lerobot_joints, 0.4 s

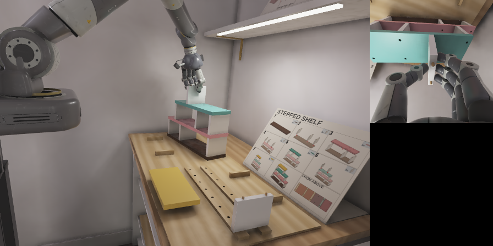R joints 8 44 47 81 -61 62 -62, 728 255 319, 32 8 -95, -6 100 6, 14, tips 0 -19 176, 30 18 178, 0 18 178, -30 18 178. Torso joints 859. Base. Camera 122 -715 419, 48 84 -25, 88 -48 6
{"j1.pos": 7.9, "j2.pos": 43.6, "j3.pos": 47.3, "j4.pos": 81.1, "j5.pos": -60.8, "j6.pos": 62.4, "j7.pos": -61.6, "grip.pos": 9, "thumb_x.pos": 0.0, "thumb_y.pos": -19.3, "thumb_z.pos": 175.5, "index_x.pos": 30.3, "index_y.pos": 17.6, "index_z.pos": 178.3, "middle_x.pos": 0.0, "middle_y.pos": 18.0, "middle_z.pos": 178.1, "ring_x.pos": -30.3, "ring_y.pos": 18.3, "ring_z.pos": 177.8, "t1.pos": 859.3, "forward.pos": 0.0, "left.pos": 0.0, "turn_left.pos": 0.0}

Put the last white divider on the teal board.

{"j1.pos": 7.9, "j2.pos": 43.4, "j3.pos": 47.4, "j4.pos": 80.9, "j5.pos": -60.7, "j6.pos": 62.7, "j7.pos": -61.9, "grip.pos": 15, "thumb_x.pos": 0.0, "thumb_y.pos": -23.7, "thumb_z.pos": 175.6, "index_x.pos": 30.3, "index_y.pos": 22.5, "index_z.pos": 178.3, "middle_x.pos": 0.0, "middle_y.pos": 21.8, "middle_z.pos": 178.2, "ring_x.pos": -30.3, "ring_y.pos": 22.2, "ring_z.pos": 177.9, "t1.pos": 859.4, "forward.pos": -0.1, "left.pos": 0.0, "turn_left.pos": 0.0}
